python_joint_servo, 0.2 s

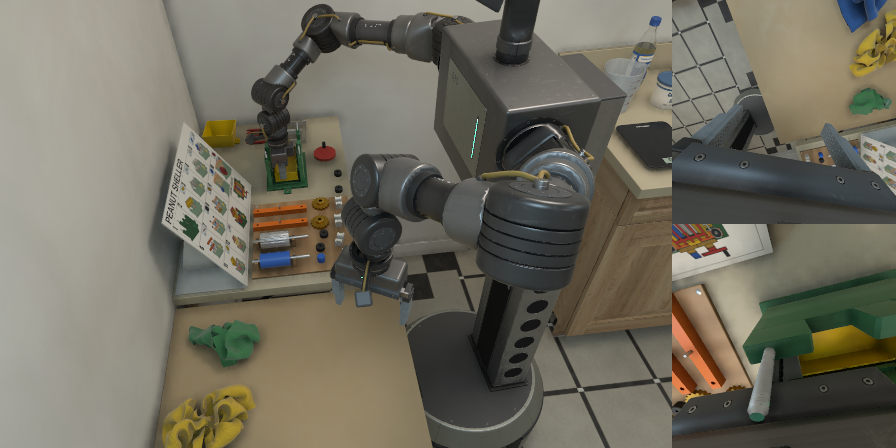R joints 86 45 -120 82 -57 1 -48, 530 -415 39, 0 -1 -100, -6 -100 1, 2. L joints 136 49 -130 132 -69 19 -136, 401 340 313, 0 0 -100, 84 -54 0, 110. Torso joints 849. Base. Camera 508 874 1059, -7 -71 -70, -99 16 -6
right.servo_j([1.502, 0.780, -2.097, 1.436, -1.002, 0.021, -0.829])
right.gripper.move(0.002)
left.servo_j([2.378, 0.859, -2.272, 2.309, -1.201, 0.331, -2.379])
left.gripper.move(0.110)
torso.move(0.849)
base.move(0.000, 0.000, 0.000)

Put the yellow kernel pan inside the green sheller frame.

right.servo_j([1.480, 0.771, -2.098, 1.418, -0.984, 0.014, -0.835])
right.gripper.move(0.000)
